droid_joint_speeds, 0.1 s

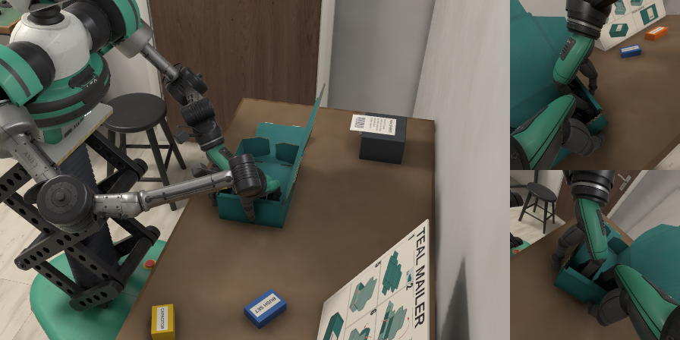R joints 68 28 -55 70 91 -80 -62, 558 -81 31, -1 -1 -100, -6 100 -1, 17, tips 15 34 122, 21 64 126, 4 67 125, -12 68 121, -27 68 109. L joints 44 16 -52 107 22 -82 59, 477 -67 22, -10 -29 -95, -99 11 7, 21, tips 16 -29 124, 21 -64 125, 4 -65 125, -12 -65 121, -27 -68 109. Torso joints 226. Base. Camera 870 -901 861, -27 73 -63, 94 33 -2

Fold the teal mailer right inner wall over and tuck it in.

[0.04, -0.06, 0.00, -0.09, 0.02, -0.06, -0.12, 0.69, 0.000, -0.039, 0.010, 0.000, 0.000, 0.000, 0.000, -0.013, 0.000, 0.000, 0.000, 0.000, 0.000, 0.000, 0.000, 0.00, 0.00, 0.00, 0.00, 0.00, 0.00, 0.00, 0.73, 0.000, 0.000, 0.000, 0.000, 0.000, 0.000, 0.000, 0.000, 0.000, -0.011, -0.001, 0.000, 0.000, 0.000, 0.000, 0.000, 0.000, 0.000, 0.00]
